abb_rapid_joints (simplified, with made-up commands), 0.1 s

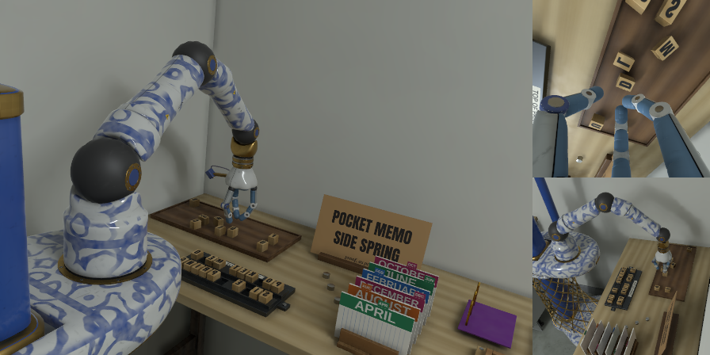R joints -12 55 -7 76 7 49 11, 618 80 79, 0 0 -100, 99 -13 0, 21, tips 0 -36 147, 8 6 147, -9 5 146. Torso joints 590. Base. Camera -483 -601 611, 84 46 -30, 51 -86 10
MoveAbsJ [-12.3,54.8,-6.6,76.3,6.9,49.3,11.2], v10, fine, tool0;
g_MoveTo 21.1;
Set_thumb [0.0,-35.6,146.8];
Set_index [8.1,5.6,147.0];
Set_middle [-8.7,5.2,146.5];
Set_torso [589.7];
Set_base [0.0,0.0,0.0];

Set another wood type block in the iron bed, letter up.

MoveAbsJ [-12.2,58.4,-5.0,70.1,5.2,51.2,6.6], v300, fine, tool0;
g_MoveTo 20.6;
Set_index [8.0,6.3,147.0];
Set_middle [-8.8,5.3,146.5];
Set_base [0.1,0.0,0.0];
